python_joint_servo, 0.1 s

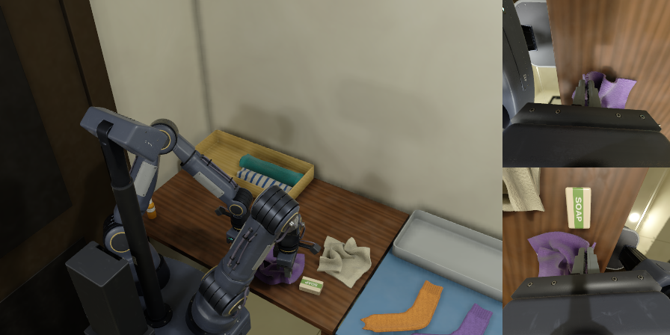R joints 10 13 6 131 -35 39 -84, 319 -250 64, 0 0 -100, -95 -30 0, 4. L joints -38 45 13 108 -31 47 -21, 319 -76 64, 0 0 -100, 100 -7 0, 4. Torso joints 493. Base. Camera -607 -828 1376, 62 47 -63, 57 -82 -5
right.servo_j([0.182, 0.226, 0.103, 2.292, -0.611, 0.685, -1.470])
right.gripper.move(0.004)
left.servo_j([-0.657, 0.789, 0.220, 1.884, -0.533, 0.828, -0.375])
left.gripper.move(0.004)
torso.move(0.493)
base.move(0.000, 0.000, 0.000)

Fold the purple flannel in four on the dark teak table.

right.servo_j([0.143, 0.184, 0.128, 2.274, -0.560, 0.755, -1.411])
right.gripper.move(0.000)
left.servo_j([-0.635, 0.730, 0.233, 1.895, -0.511, 0.871, -0.399])
left.gripper.move(0.003)
